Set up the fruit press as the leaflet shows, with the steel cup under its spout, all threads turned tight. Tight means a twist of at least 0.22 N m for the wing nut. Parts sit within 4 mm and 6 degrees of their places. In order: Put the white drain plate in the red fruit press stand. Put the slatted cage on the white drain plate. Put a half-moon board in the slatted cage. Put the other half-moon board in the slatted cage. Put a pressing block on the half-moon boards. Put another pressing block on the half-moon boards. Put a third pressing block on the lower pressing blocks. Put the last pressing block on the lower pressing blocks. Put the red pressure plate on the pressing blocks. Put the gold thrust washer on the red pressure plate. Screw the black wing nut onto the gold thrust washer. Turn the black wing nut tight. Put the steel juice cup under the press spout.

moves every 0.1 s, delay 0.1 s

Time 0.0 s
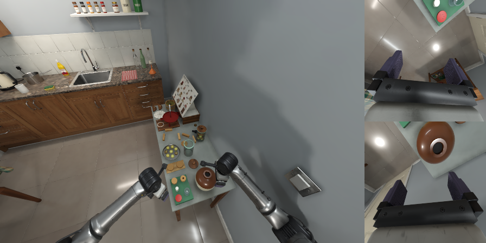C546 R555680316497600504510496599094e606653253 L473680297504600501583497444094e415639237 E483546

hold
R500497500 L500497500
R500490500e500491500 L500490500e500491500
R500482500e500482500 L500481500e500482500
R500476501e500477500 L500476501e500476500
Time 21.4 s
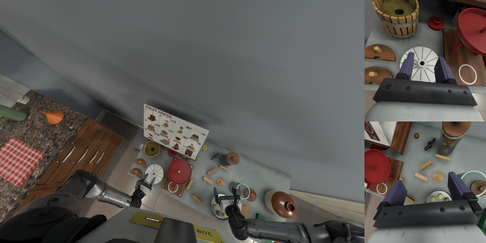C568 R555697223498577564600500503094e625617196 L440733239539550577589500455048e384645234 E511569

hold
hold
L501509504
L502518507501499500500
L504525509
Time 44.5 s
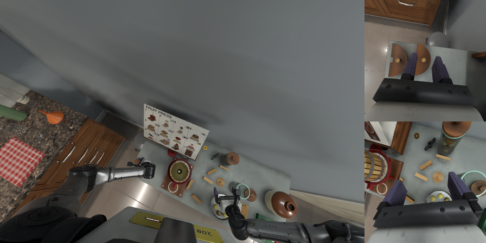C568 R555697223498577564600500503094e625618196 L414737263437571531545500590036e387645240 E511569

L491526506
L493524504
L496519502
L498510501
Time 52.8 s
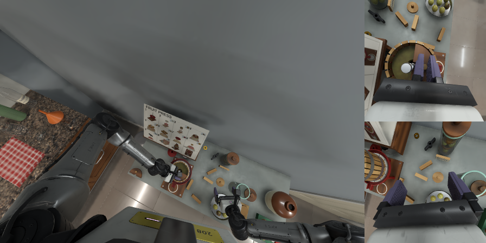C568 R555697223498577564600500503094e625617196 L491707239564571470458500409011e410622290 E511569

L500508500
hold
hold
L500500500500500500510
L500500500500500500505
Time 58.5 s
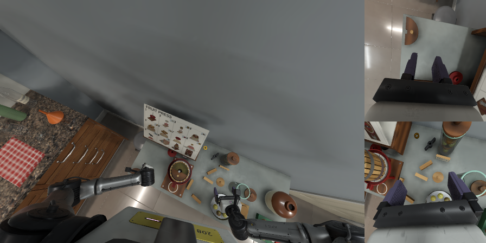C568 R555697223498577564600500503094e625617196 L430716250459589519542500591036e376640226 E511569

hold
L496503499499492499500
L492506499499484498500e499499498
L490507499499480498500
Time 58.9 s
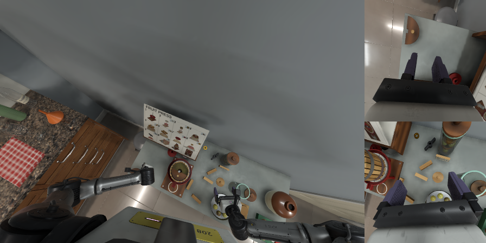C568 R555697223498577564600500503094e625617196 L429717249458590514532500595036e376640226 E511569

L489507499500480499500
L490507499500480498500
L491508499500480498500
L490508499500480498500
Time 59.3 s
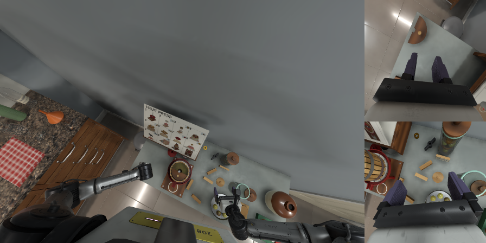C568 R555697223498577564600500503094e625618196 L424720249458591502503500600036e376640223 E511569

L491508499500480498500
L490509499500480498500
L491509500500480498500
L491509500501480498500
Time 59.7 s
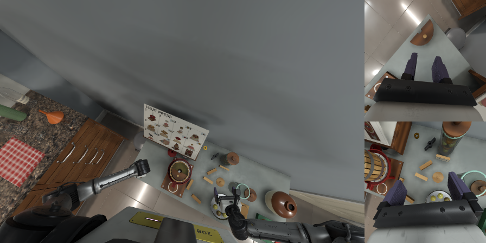C568 R555697223498577564600500503094e625618196 L421724249462592490475500597036e376640220 E511569

L492509499501480498500
L491509499501481498500
L491509499501481498500
L491509500501480498500
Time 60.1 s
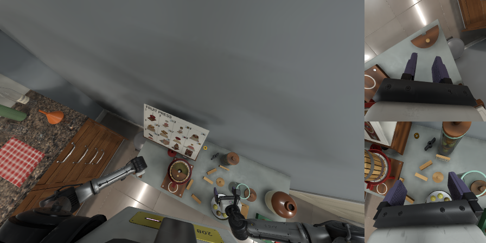C568 R555697223498577564600500503094e625618196 L417727248469593481448500586036e375640217 E511569

L492509500501480499500
L491509500501480499500
L491509500501480499500
L491509500502480498500
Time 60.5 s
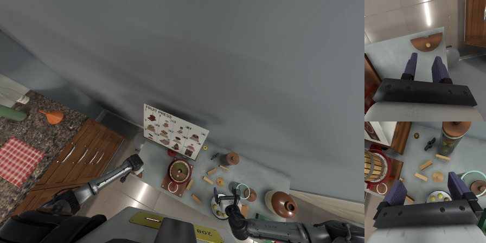C568 R555697223498577564600500503094e625618196 L413731248477594475426500567036e376640214 E511569

L492509500502481499500
L493507500502484499500
L495506501501487499500
L496504501501491500500
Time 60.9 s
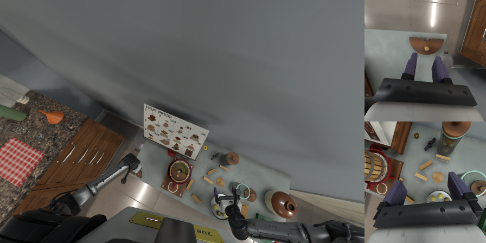C568 R555697223498577564600500503094e625617196 L410734248485595472412500548036e376641211 E511569

L498502501501494500500
L499501500500497500500
L499501500500498500500
hold
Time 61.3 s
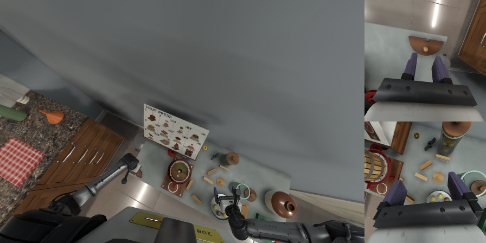C568 R555697223498577564600500503094e625618196 L410735249487595472409500542036e377641210 E511569

hold
hold
L498509498
L496519495500499500500
L495526493
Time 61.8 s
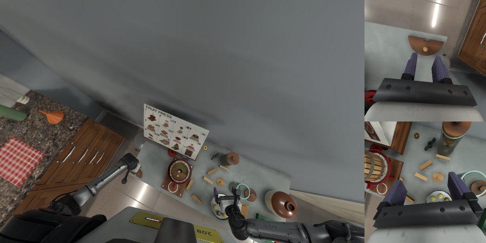C568 R555697223498577564600500503094e625618196 L409738248487595472409500542036e378642210 E511569

L495526493500499500500
L496523495
L497519496
L499511498
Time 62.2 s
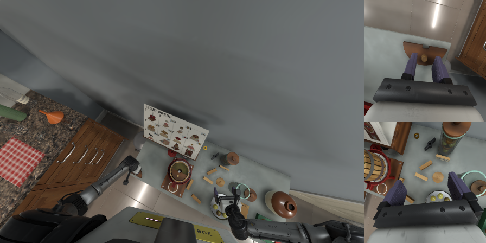C568 R555697223498577564600500503094e625618196 L407748246487595471409500541036e383645211 E511569

hold
hold
L499499500500499500464
hold
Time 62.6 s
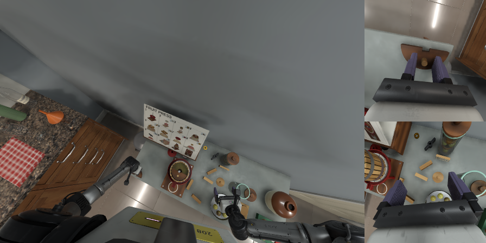C568 R555697223498577564600500503094e625618196 L407750245487595472408500540036e384645212 E511569

L500500500
hold
hold
hold
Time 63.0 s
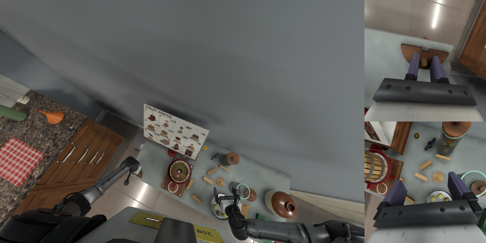C568 R555697223498577564600500503094e625618196 L407750245488595471408500540018e384645211 E511569

hold
hold
hold
hold
L500488500
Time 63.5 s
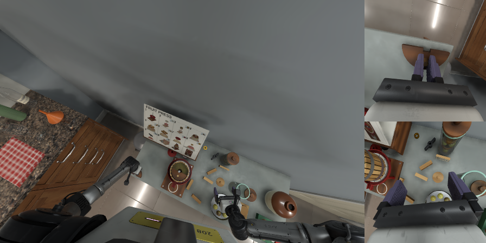C568 R555697223498577564600500503094e625618196 L407750245488595471408500540011e384645211 E511569

L501475500
L504463502
L512459506
L526460513
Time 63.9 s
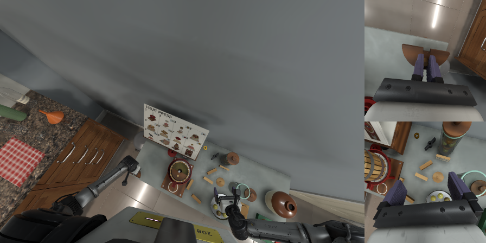C568 R555697223498577564600500503094e625617196 L409736246488595472408500540011e377641209 E511569

L537465518
L545469521
L547470520500501499500
L546470518
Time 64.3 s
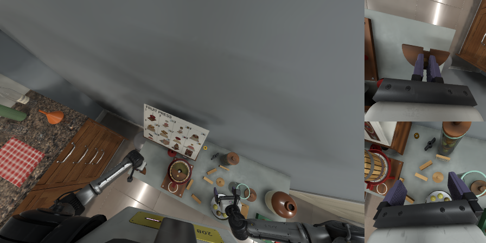C568 R555697223498577564600500503094e625618196 L426723254488595472408500540011e381644213 E511569

L547470515
L548471512
L549471510
L549471509
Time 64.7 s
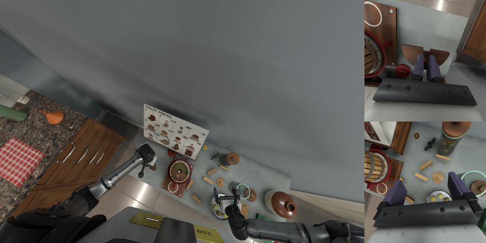C568 R555697223498577564600500503094e625618196 L446710259488595472409500541011e392650218 E511569

L549472508
L550472507
L550473507
L552478504500501500500
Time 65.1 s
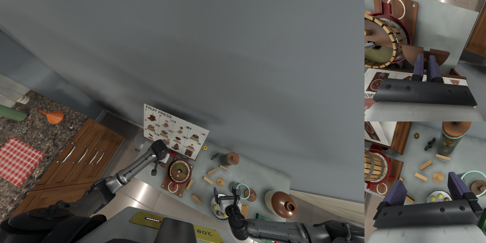C568 R555697223498577564600500503094e625618196 L466699262488595472409500541011e408656224 E511569

L554486500e543507518
L555497495e542505515
L552506491
L541511485
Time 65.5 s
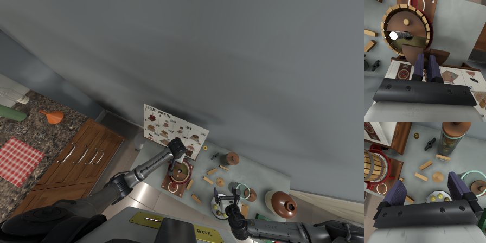C568 R555697223498577564600500503094e625618196 L488696261487595472409500541011e425658230 E511569

L526511482
L510508485
L500505489
L497503493
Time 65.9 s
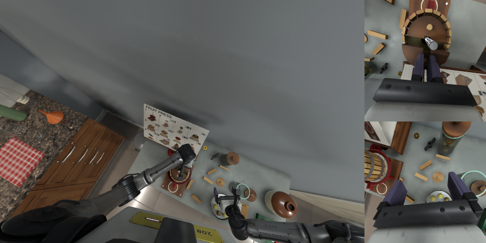C569 R557699225498577564600500503094e627620198 L498702257487595472409500542011e433661229 E511569

L498502495
L499501498
L499500499
hold
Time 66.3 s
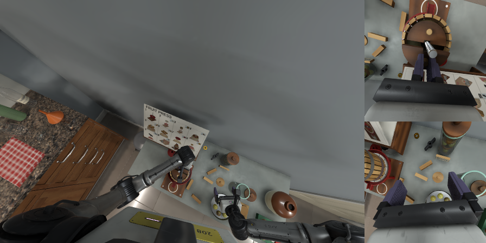C568 R555697223498577564600500503094e625618196 L494700254488595472409500541011e429659226 E511569

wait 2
L498504497
L497508495
L498511496
L499512499
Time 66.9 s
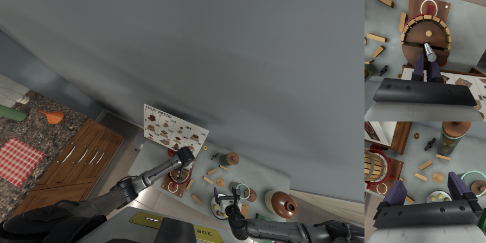C568 R555697223498577564600500503094e625618196 L493702252488595472409500541011e428659225 E511569

L500513500
L500513500
L500513500
L500512500
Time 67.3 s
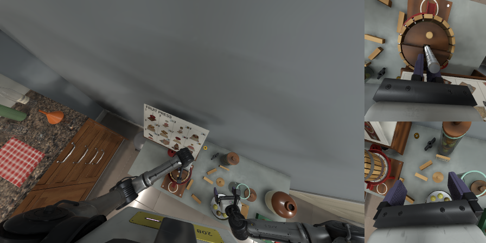C568 R555697223498577564600500503094e625617196 L493707252488595472409500541011e429659225 E511569

L499510498
hold
hold
L499503497500499500500
L499501498
